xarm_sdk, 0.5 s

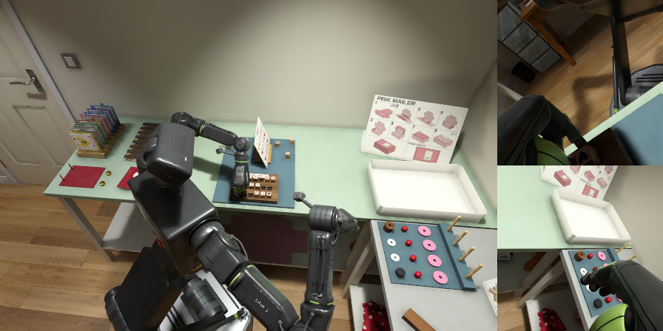R 360 -375 291, 0 0 -100, 100 0 0, 96, tips 15 -12 123, 21 106 124, 4 106 125, -13 107 122, -28 104 102. L 342 107 52, -1 -3 -100, 70 71 -3, 9, tips 15 -30 124, 15 -62 126, 6 -45 63, -10 -43 56, -22 -42 50. Base. Camera -138 -607 1107, 42 55 -72, 78 -62 -2
right.set_servo_cartesian([360.1, -375.0, 290.7, -179.9, -0.1, 90.0])
right.set_gripper_position(850)
right.move_thumb(14.9, -12.0, 123.1)
right.move_index(21.1, 105.6, 124.2)
right.move_middle(3.9, 106.3, 125.3)
right.move_ring(-12.6, 106.7, 121.6)
right.move_little(-28.2, 104.3, 102.2)
left.set_servo_cartesian([341.6, 107.4, 51.7, -178.5, 0.5, 135.2])
left.set_gripper_position(78)
left.move_thumb(15.5, -29.6, 124.0)
left.move_index(15.4, -62.0, 125.6)
left.move_middle(6.2, -44.9, 62.8)
left.move_ring(-10.0, -43.0, 55.8)
left.move_little(-21.7, -42.0, 50.5)
base.move(0.0, 0.0, 0.0)

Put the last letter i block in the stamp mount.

right.set_servo_cartesian([360.1, -375.0, 290.7, -179.9, -0.2, 90.0])
left.set_servo_cartesian([342.2, 107.5, 50.4, -178.5, 0.5, 135.2])
left.set_gripper_position(129)
left.move_thumb(15.5, -26.5, 123.8)
left.move_index(15.5, -67.5, 125.5)
left.move_middle(6.2, -44.9, 67.9)
left.move_ring(-10.0, -41.0, 61.8)
left.move_little(-20.7, -40.0, 55.5)
base.move(0.1, 0.0, 0.0)
